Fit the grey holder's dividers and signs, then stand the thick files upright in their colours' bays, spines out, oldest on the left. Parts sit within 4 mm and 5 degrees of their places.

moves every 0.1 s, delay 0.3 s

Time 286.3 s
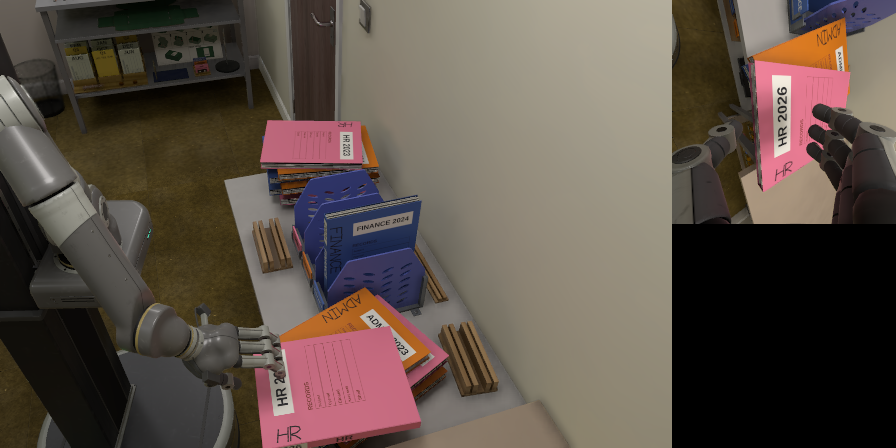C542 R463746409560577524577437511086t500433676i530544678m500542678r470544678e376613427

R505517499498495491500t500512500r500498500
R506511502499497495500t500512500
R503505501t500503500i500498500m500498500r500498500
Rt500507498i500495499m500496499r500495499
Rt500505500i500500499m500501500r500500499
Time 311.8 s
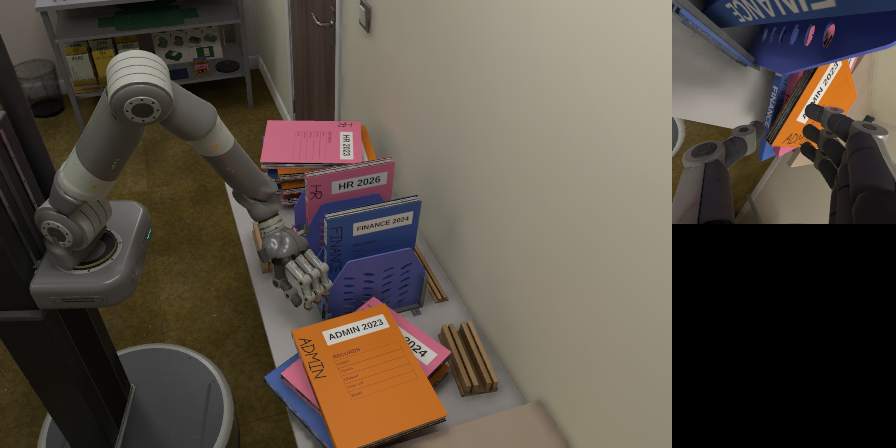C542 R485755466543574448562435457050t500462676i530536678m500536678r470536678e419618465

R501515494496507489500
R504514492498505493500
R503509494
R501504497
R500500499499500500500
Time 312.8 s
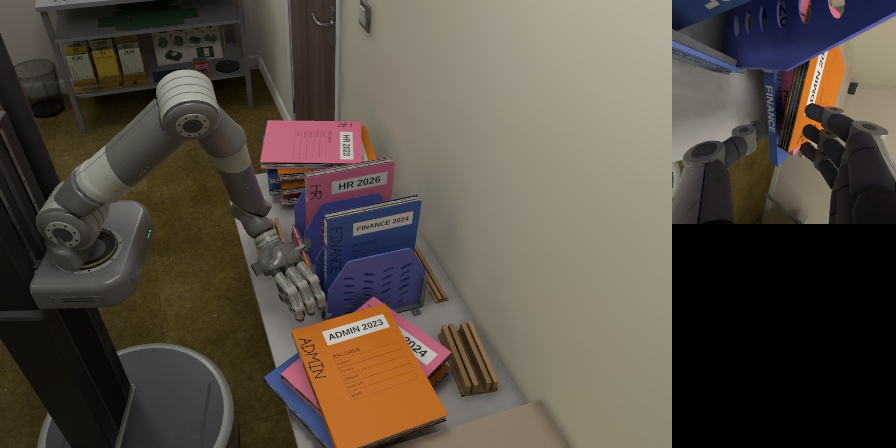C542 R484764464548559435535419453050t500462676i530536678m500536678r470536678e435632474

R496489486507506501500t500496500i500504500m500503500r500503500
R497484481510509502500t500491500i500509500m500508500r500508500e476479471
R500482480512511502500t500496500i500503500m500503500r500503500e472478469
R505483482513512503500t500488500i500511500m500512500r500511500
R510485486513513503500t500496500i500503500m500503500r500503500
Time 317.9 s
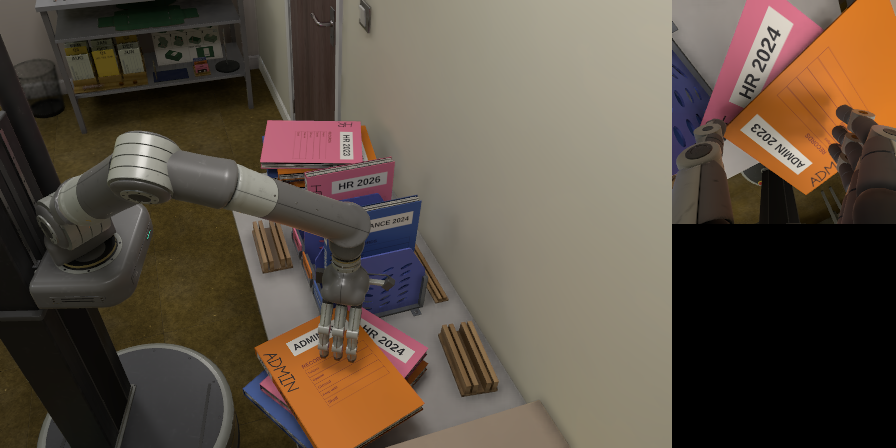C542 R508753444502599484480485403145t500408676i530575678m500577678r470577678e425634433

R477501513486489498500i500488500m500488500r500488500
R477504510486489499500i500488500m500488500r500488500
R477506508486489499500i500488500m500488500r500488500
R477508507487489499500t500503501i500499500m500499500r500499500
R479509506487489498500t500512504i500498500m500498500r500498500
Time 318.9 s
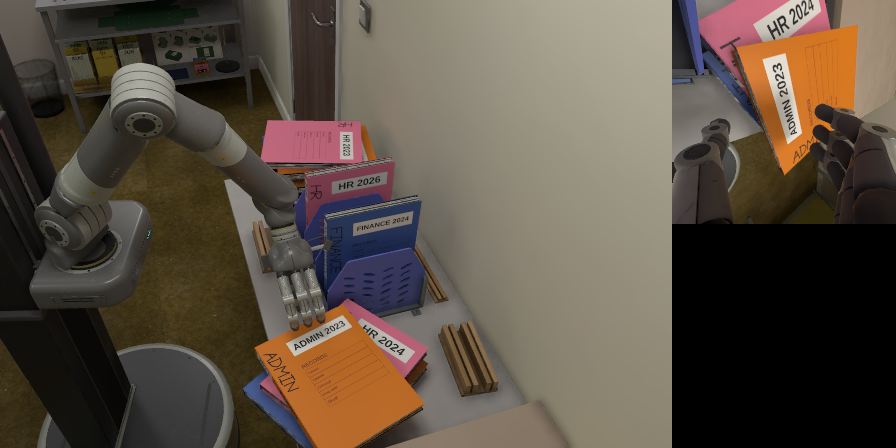C542 R484755455525577442518437424111t500415678i530547678m500549678r470549678e422621460

R501513506490492499500t500521499i500498500
R503512499493495499500t500518500
R503508497t500514500
R501503498499499500500t500512500
Rt500512500
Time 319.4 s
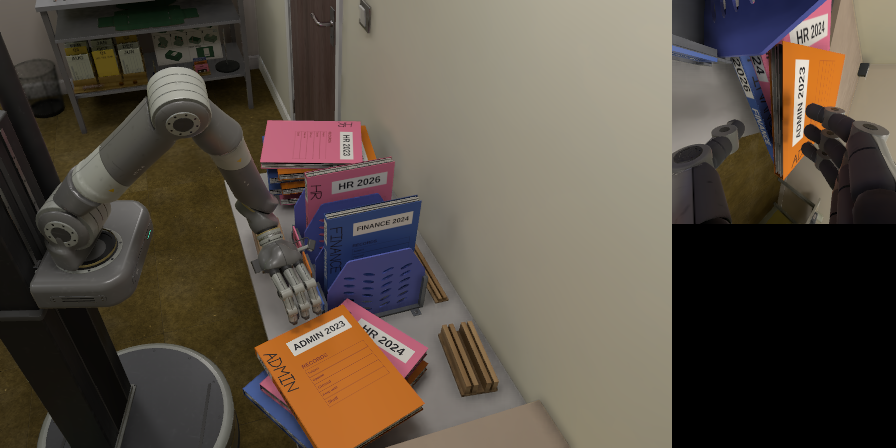C542 R482762460539561431529421446077t500437676i530536678m500537678r470537678e433630472

Rt500512500
Rt500503500i500498500m500498500r500498500
Rt500508498i500495499m500494499r500494499
R501501499t500501500i500500499m500499500r500499500
R505505492500499500500t500508499i500498500m500498500r500498500
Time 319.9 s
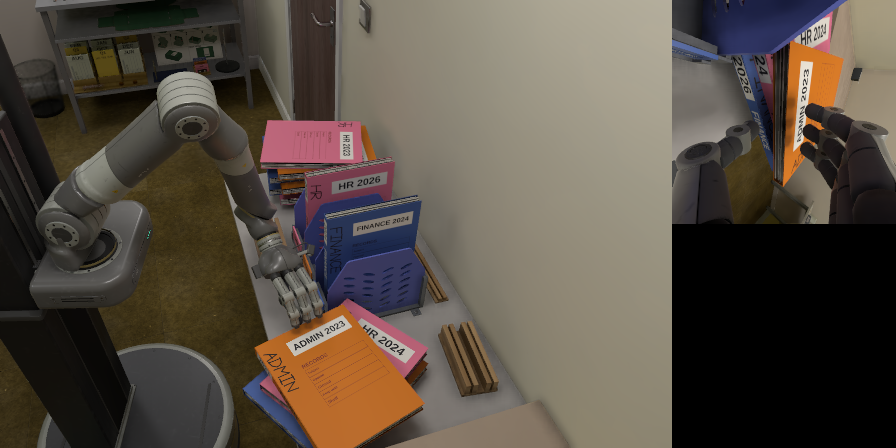C542 R483764459541559430530419450057t500456676i530536678m500536678r470536678e435632473

R510508485500497500500t500502500i500503500m500503500r500503500
R511507483
R509503486i500502500
R505500492
hold
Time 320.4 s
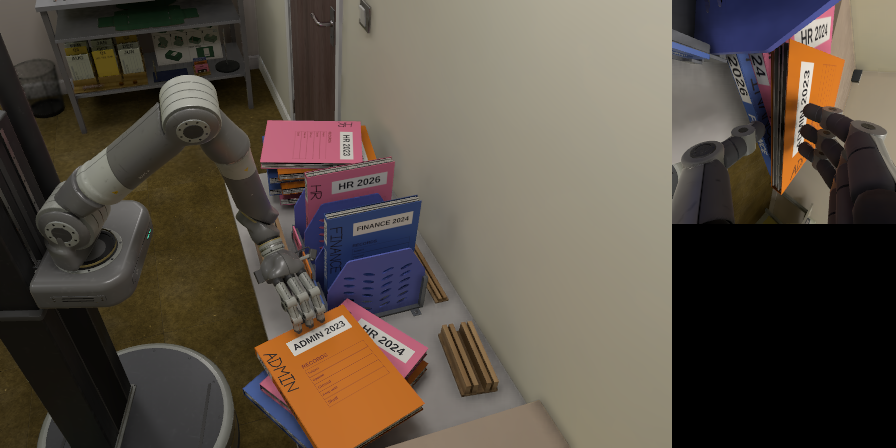C542 R485766455543559431531419450047t500463675i530533678m500533678r470533678e436633471

hold
Rt500499500i500497500m500496500r500496500
Ri500489500m500489500r500489500
Ri500489500m500489500r500489500
Ri500489500m500489500r500489500
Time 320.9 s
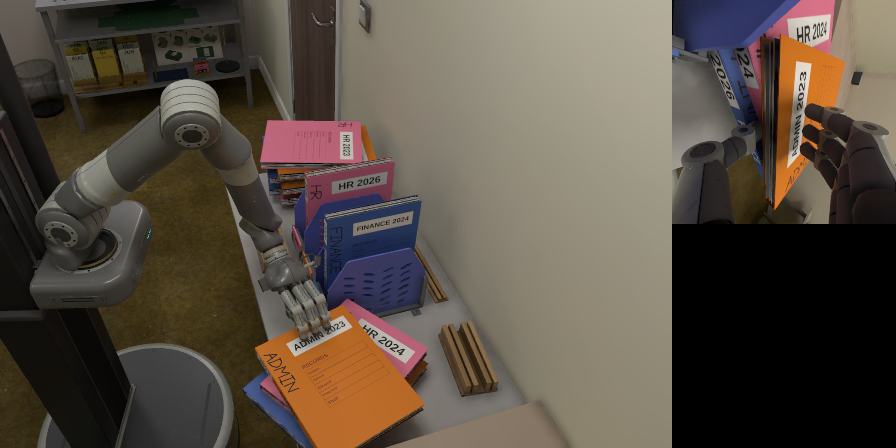C542 R488766452543559432532419450050t500462675i530535678m500535678r470535678e437634469

Rt500501500i500502500m500501500r500501500
Rt500505500i500502500m500502500r500502500
Rt500510498i500500499m500500499r500500499
Rt500513497i500496498m500496498r500496498
hold
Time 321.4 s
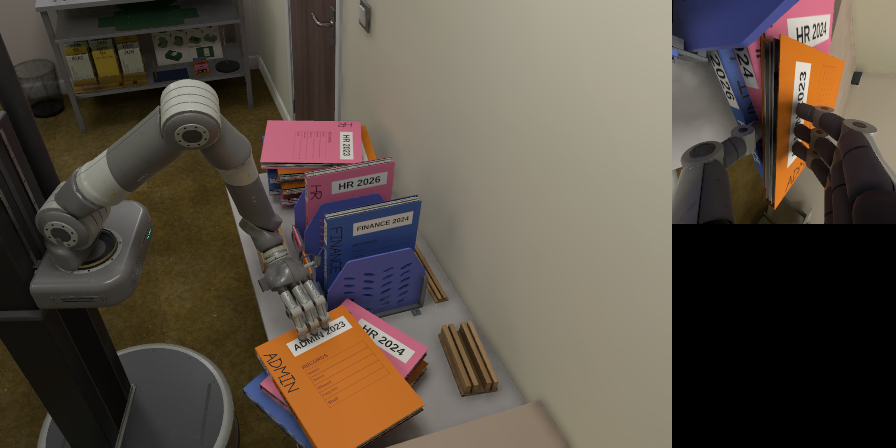C542 R488766452543559432531419450040t500462675i530525678m500525678r470525678e437634469

Rt500513497i500495499m500495499r500495499
hold
hold
Rm500495499r500495499
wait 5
R499498501
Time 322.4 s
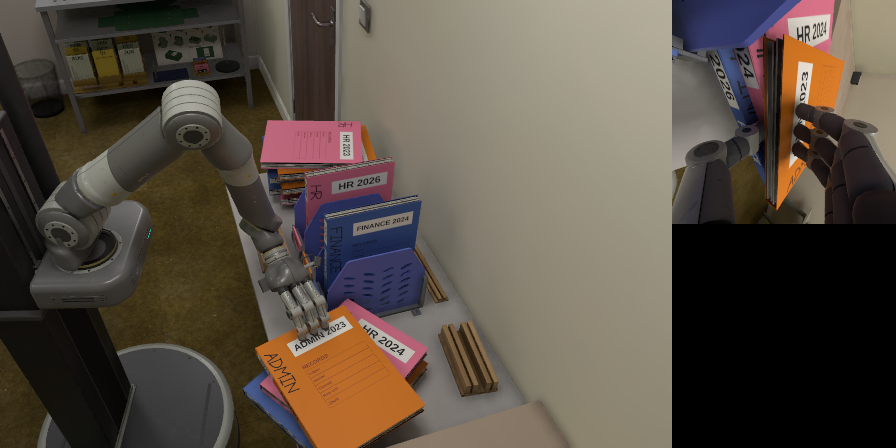C542 R488767452543558431531419451033t500467675i530523677m500523677r470523677e437634470

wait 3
R500485500503500501500
R501469498505500503500
R501456496506500504500
R502448495507500504500t500512498i500496500m500495499r500493499
R504444494508500505500t500511497m500495499r500492498
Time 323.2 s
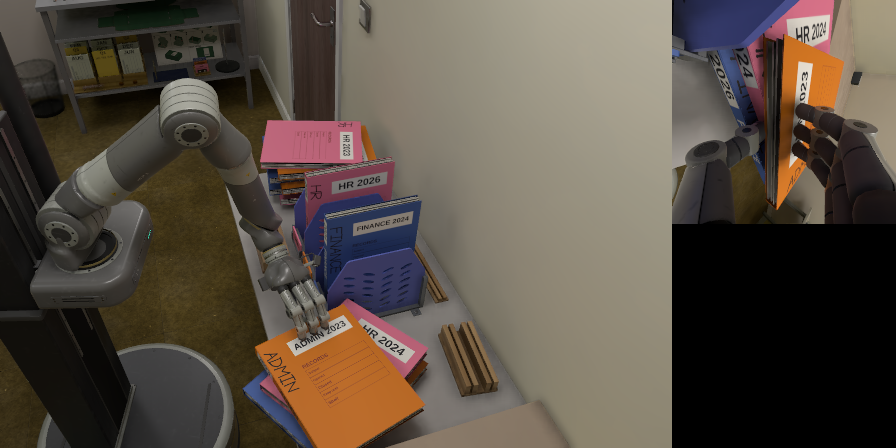C542 R488764452543559432532420450032t500467675i530523677m500523677r470523677e435632469

R505445493508500505500i500497500m500495499r500490497
R506445492508501505500t500511497i500497500m500495499r500488497
R507445491508501505500
R509446489509501505500i500498500
R510446485509501505500r500488496
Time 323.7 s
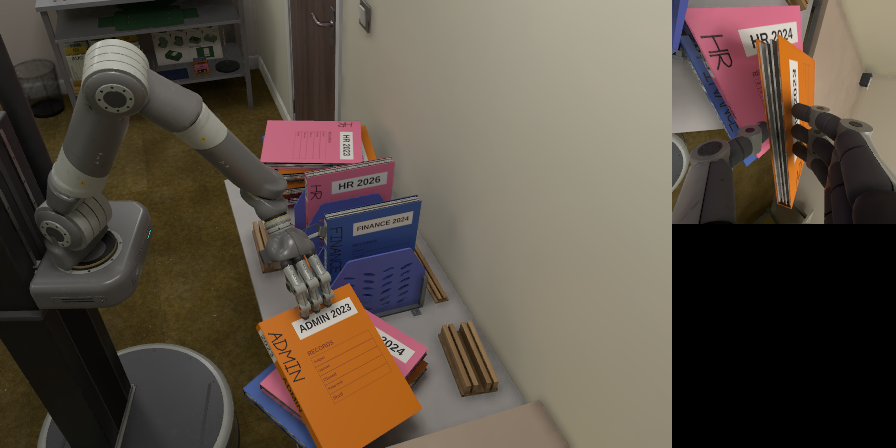C542 R490737448538571440539429441025t500471675i530518676m500519677r470523678e407612464

R513447482509501505500t500513497i500498500m500497500r500487496
R514449480510501505500t500513496e490498492
R515454477511501507500t500513496i500497499m500495499r500491497
R515459476512500508500t500513496i500493498r500495499
R512458487511501507500m500494499r500493498
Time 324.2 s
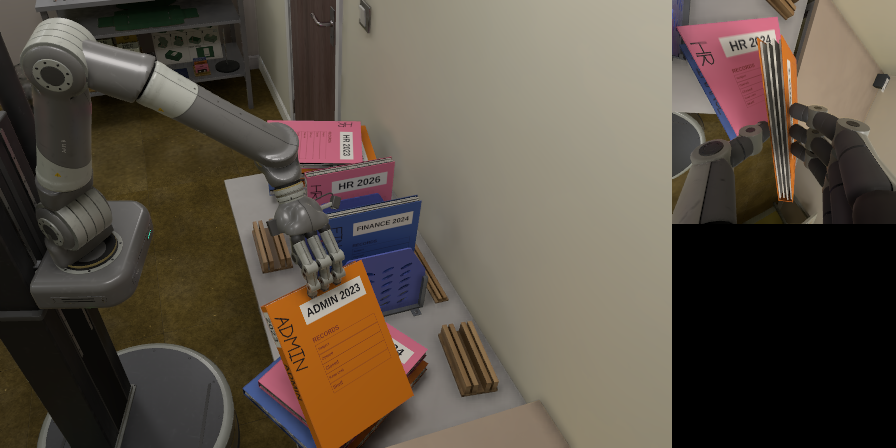C542 R495710440530583452545444431022t500472676i530515676m500517677r470519678e388604464

R506454501509502506500r500492497
R501452518508503505500i500492497
R498453528506504504500i500491496m500493497
R497455533505504503500
R496457535504504502500
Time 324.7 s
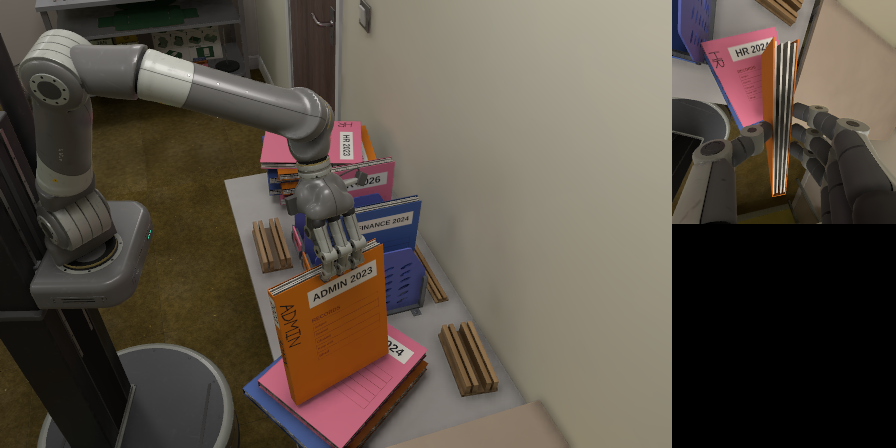C542 R502687432517594471549466420021t500474675i530517678m500518679r470518679e392606457

R494458535503504502500
R492458535503504501500
R491457534503504500500
R489457533502503500500
R487458534501503499500e499499507
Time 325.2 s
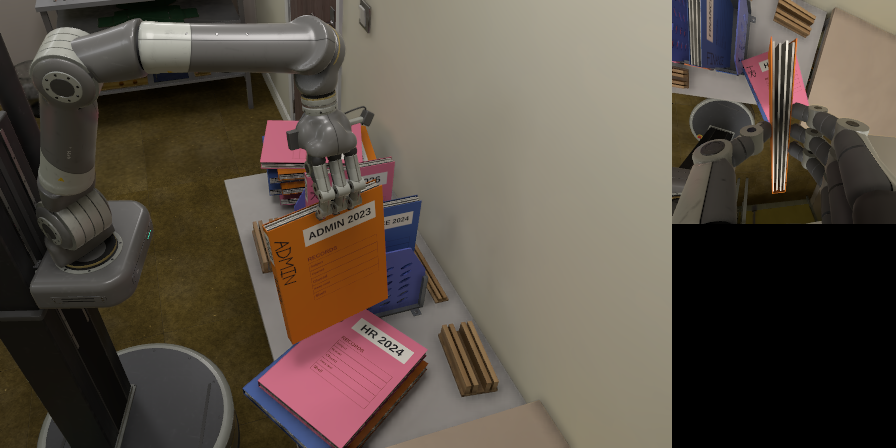C542 R500663450510598481545478413021t500473676i530516677m500517678r470517678e394607460

R486460535501503498500
R483462537502503498500
R482466540502503498500
R482472542502503497500
R483478545503502497500
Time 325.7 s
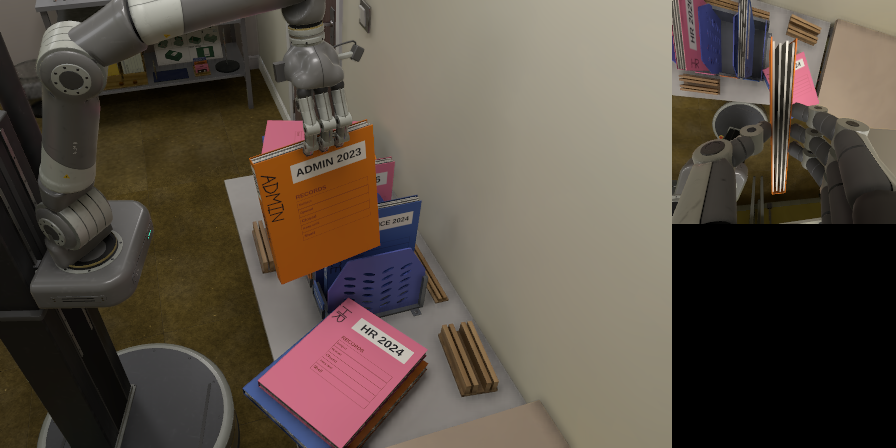C542 R494642469511598485539481410021t500473676i530516677m500517678r470517678e394606465

R483486548503502498500
R484493549503502499500
R485498549503502499500
R486501547503502499500
R488501540503501500500
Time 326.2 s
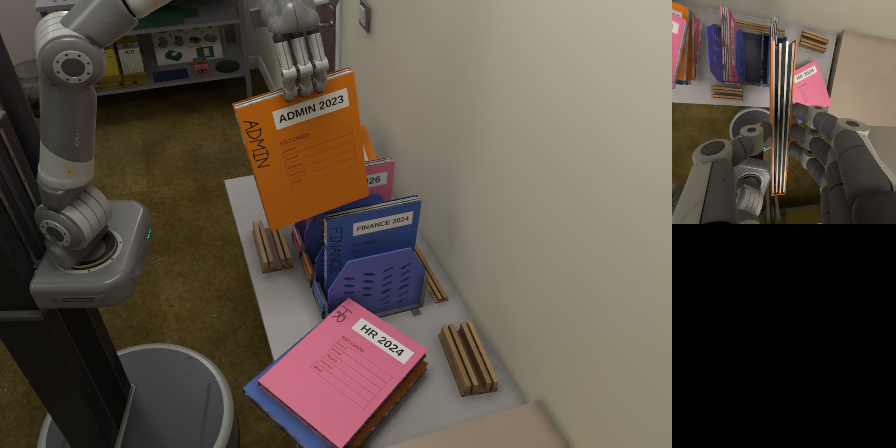C542 R485629494515598489534484407021t500473676i530516677m500517678r470517678e391604472

R490501533502501500500
R492500524
R494498516501501499500
R496497508
Ri500493497m500495498r500494498
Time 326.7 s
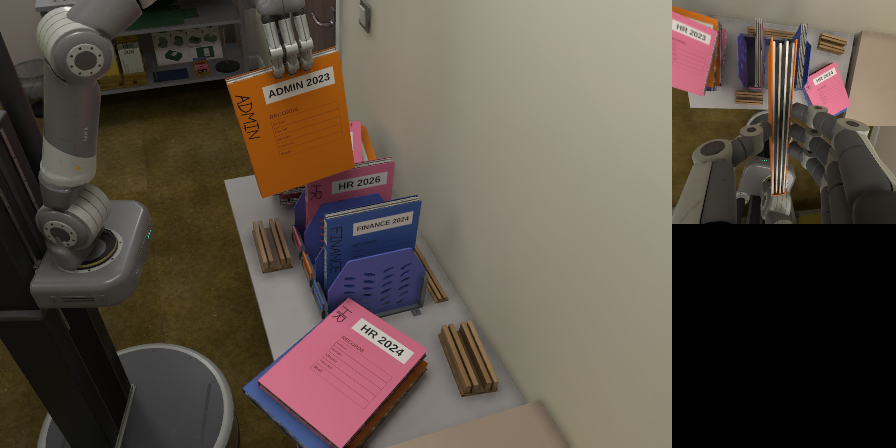C542 R478631518515599492530488406021t500473676i530516678m500517678r470517678e391605476

R499496500
R499496500501500500500
hold
Rt500514495i500492497m500494498
hold
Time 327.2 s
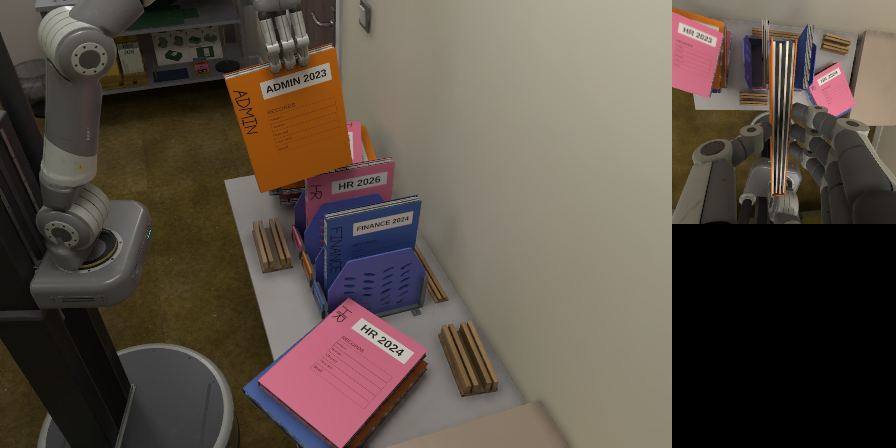C542 R476631523516598492529488405021t500473676i530516678m500517678r470517678e391605477

hold
R499496498
R498497498
R498497499
hold
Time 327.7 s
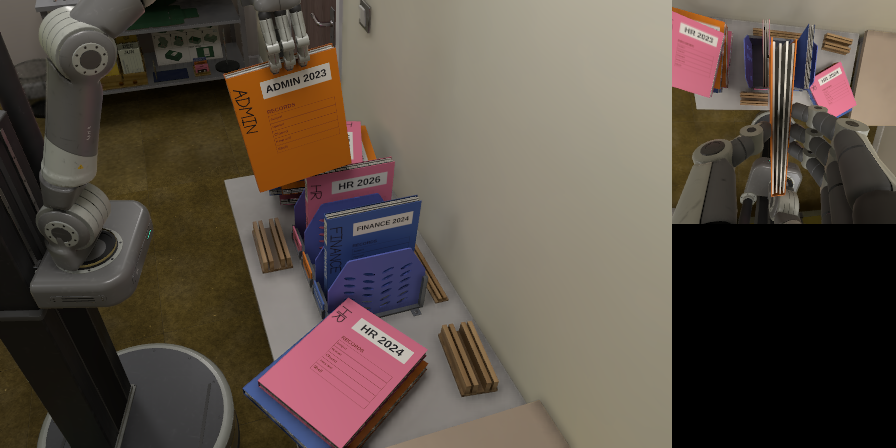C542 R476631523515599493529489405021t500472676i530516678m500516678r470517678e392605477

hold
R506507500t500520493i500489496m500491497r500491497e506502496
R513520500500501500500t500522492i500488495r500490497
R520531502500502501500
R521537506m500490496r500489496
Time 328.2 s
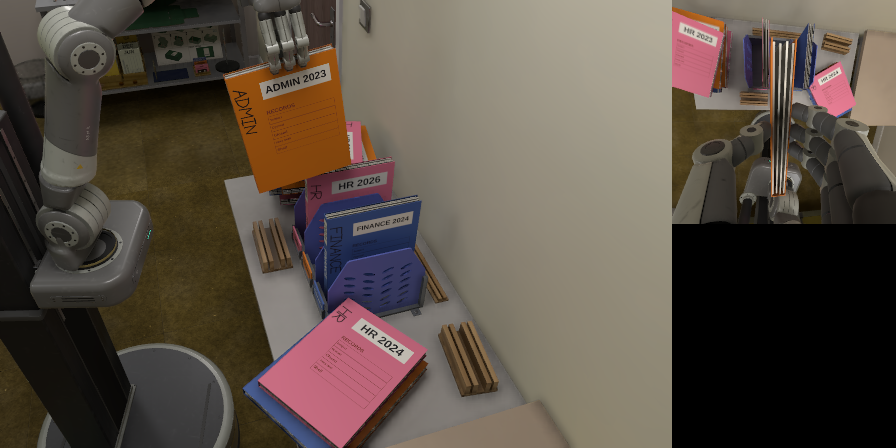C542 R476631523515599493529489405021t500472676i530516678m500516678r470517678e391605477

R521540507
R520541507
R520540507
R521539507
R522540508e522510497
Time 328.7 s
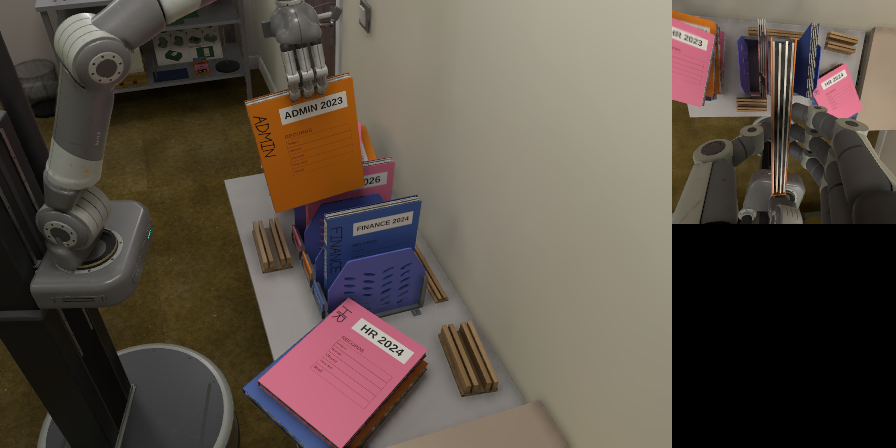C542 R487651525513599492528488405020t500473676i530516678m500516678r470516678e399607475

R522543509e525512497
R522543509
R521541509
R515533507
R509524506
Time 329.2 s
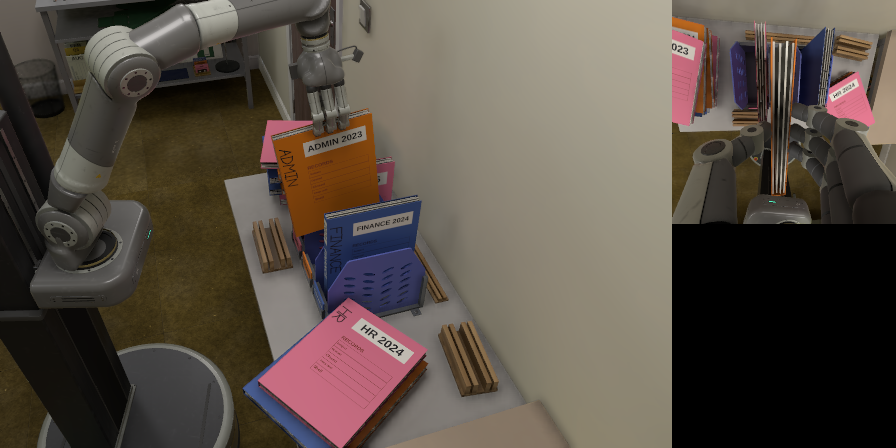C542 R499676529513599492528488405020t500473676i530516678m500516678r470516678e411613475

R505518504
R503517502501500498500
R499520500e502502493
R495520498502499498500
R494518497502500497500
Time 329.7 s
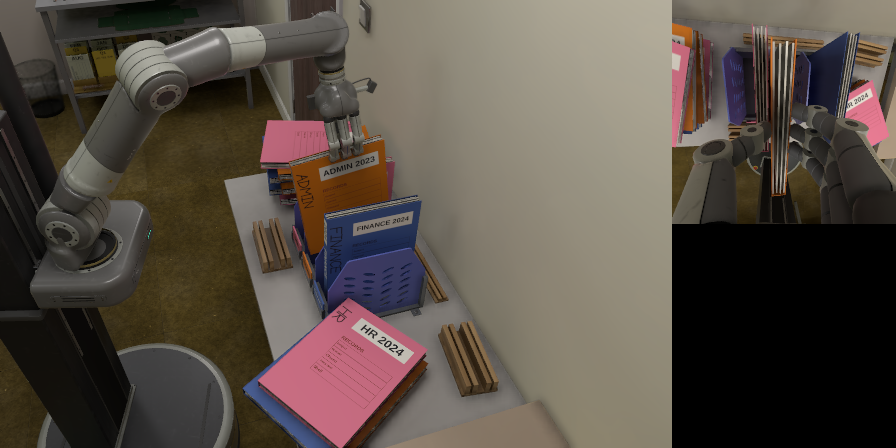C542 R507695533514599492528488405020t500473676i530515678m500516678r470516678e421619476

R494515498
R496507499501500499500
R498500499
Ri500488495r500490497
R498496500
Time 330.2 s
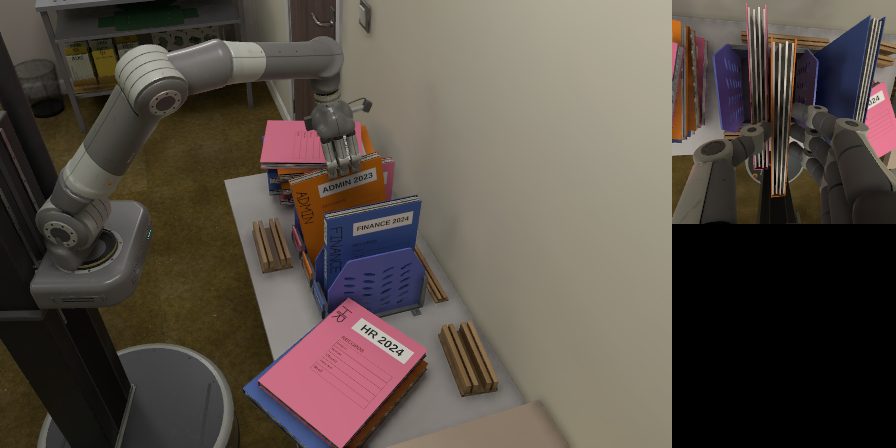C542 R506708532517598494527489404020t500473676i530515678m500516678r470516678e421620473

hold
hold
R499496501501500499500
hold
R499497501
R499499500
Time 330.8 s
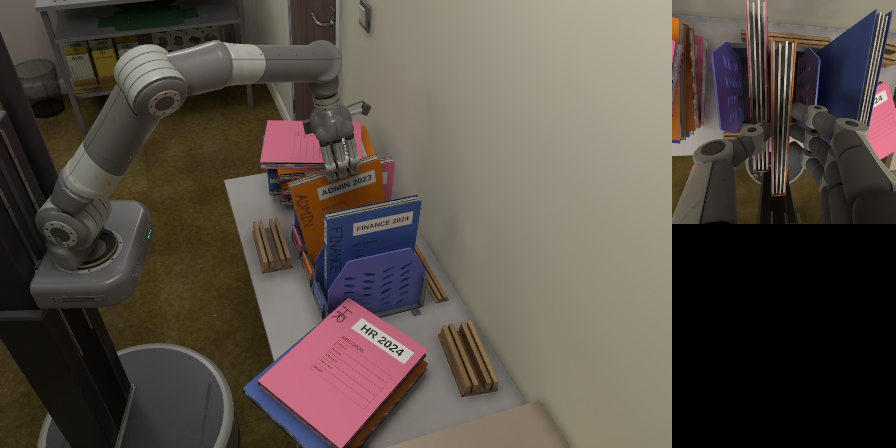C542 R505709532517598494528490404020t500473676i530515677m500516678r470516678e421619473

hold
R500502498501500500500t500517494i500491496m500493497r500493497
Rt500506498i500497499m500498499r500497499
R500501499t500499500i500501500m500501500r500501500
Rt500498500i500502500m500502500r500502500
Rt500496500i500503500m500503500r500503500
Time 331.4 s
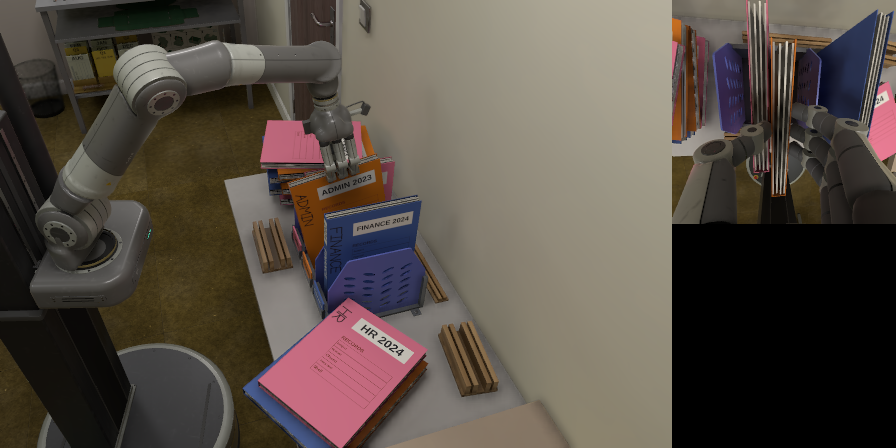C542 R505709533517598495528491404020t500473676i530516678m500516678r470516678e421619472

Rt500495500i500503500m500503500r500503500
Rm500503500
Rt500496501
Rt500496501
R500499500
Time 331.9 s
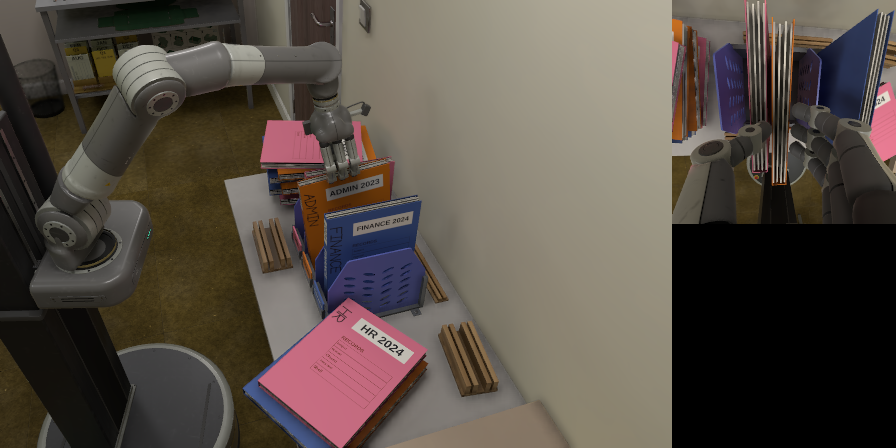C542 R505709532517598496528491404026t500470676i530519678m500520678r470520678e421619472

R499498501
Rt500499500i500502500m500502500r500502500
R500499500t500503500i500505500m500504500r500504500
Rt500505500r500504500
hold
